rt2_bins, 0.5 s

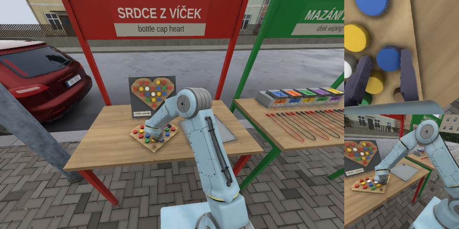R 542 192 29, 24 -25 -94, -71 -70 0, 42. Base. Camera 26 176 658, 78 -8 -62, -10 -100 0

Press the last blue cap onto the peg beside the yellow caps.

0 131 115 153 128 128 128 108 128 128 128
